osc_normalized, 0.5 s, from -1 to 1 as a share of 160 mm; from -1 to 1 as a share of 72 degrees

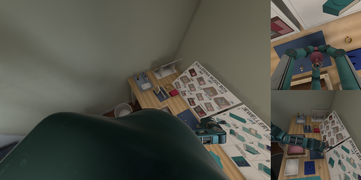R 409 -392 842, 13 -16 -98, -99 -7 -12, 9, tips 0 -14 152, 12 7 152, -9 5 151. Base. Camera 88 29 1607, 43 22 -88, 45 -89 0

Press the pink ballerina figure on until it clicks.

[-0.037, 0.491, 0.198, -0.207, -0.248, 0.005, 0.90, 0.000, 0.013, -0.012, -0.019, -0.006, -0.019, 0.019, -0.006, -0.019, 0.000, 0.000, 0.000]
